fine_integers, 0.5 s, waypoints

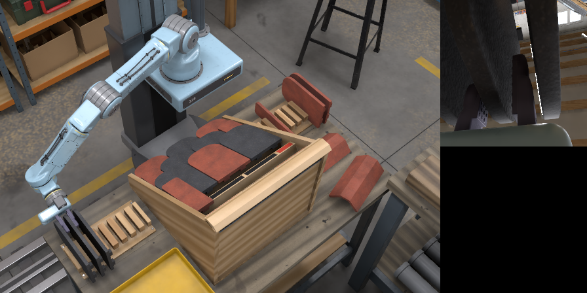R 357 -674 82, 97 -3 -25, 3 100 0, 21. Base. Camera 1315 -921 1723, -44 40 -81, 65 76 2
35696,-67353,8244,278,18271,-164,2061,0,0,0

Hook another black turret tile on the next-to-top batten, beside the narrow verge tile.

36411,-67760,8098,301,18270,-188,2061,3,-4,0
